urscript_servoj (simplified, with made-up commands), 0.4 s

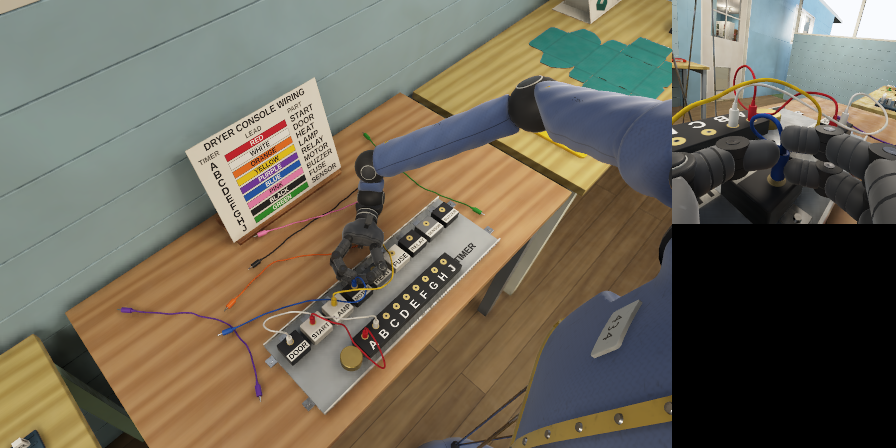R joints 41 53 -77 77 -63 65 78, 555 -247 63, -30 95 -7, 95 31 11, 1, tips 0 -15 159, 15 7 159, -15 11 161. Torso joints 894. Base. Camera 307 243 1031, 31 -52 -80, -87 -49 -2
servoj([0.7228, 0.9197, -1.3377, 1.3491, -1.1004, 1.1310, 1.3560])
rq_move(253)
set_thumb([0.000, -0.015, 0.159])
set_index([0.015, 0.007, 0.159])
set_middle([-0.015, 0.011, 0.161])
set_torso([0.894])
set_base([0.000, 0.000, 0.0000])

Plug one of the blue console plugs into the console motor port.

servoj([0.7272, 0.9089, -1.3559, 1.3265, -1.1037, 1.1381, 1.3371])
rq_move(255)
set_thumb([0.000, -0.001, 0.150])
set_index([0.015, -0.002, 0.154])
set_middle([-0.015, -0.002, 0.154])
set_base([0.000, 0.000, -0.0002])
